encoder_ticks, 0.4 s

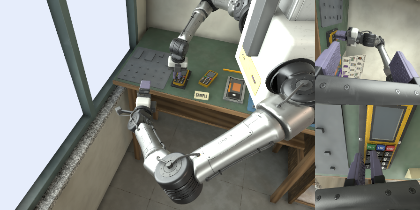R joints 20 74 -62 128 50 -70 -28, 284 -350 905, 0 0 -100, -100 10 0, 14. L joints 67 25 -105 93 20 31 132, 445 -81 1045, -12 -99 0, 0 0 100, 94. Torso joints 468. Base. Camera 433 661 1787, -3 -67 -74, -100 4 1
2271,2888,1347,3503,2622,1252,1729,14,2813,2337,851,3100,2270,2405,3553,94,468,0,0,2048

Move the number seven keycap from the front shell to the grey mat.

2312,2834,1374,3437,2664,1210,1809,10,2813,2337,851,3100,2270,2406,3553,94,468,0,0,2048
